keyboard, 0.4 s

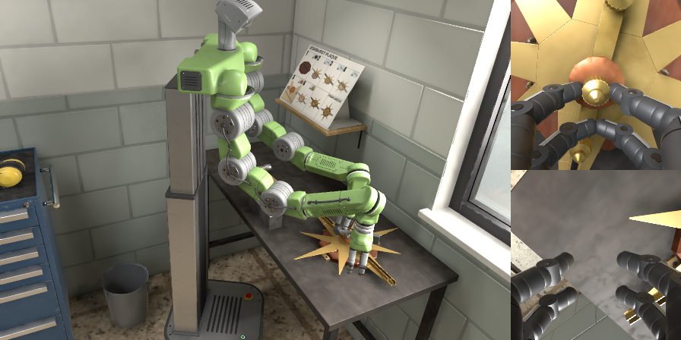R 371 924 1062, 0 100 0, 26 0 96, 38, tips 18 -27 146, 18 27 146, -18 27 147, -18 -26 146. L 401 979 1318, -1 100 0, -79 0 -61, 18, tips 18 17 147, 18 -17 146, -18 -5 142, -18 6 142. Base. Camera 1864, 2 48 88, 100 -5 0

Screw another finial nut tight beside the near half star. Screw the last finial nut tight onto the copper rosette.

R> x1 L> d3 w1 e11 x15
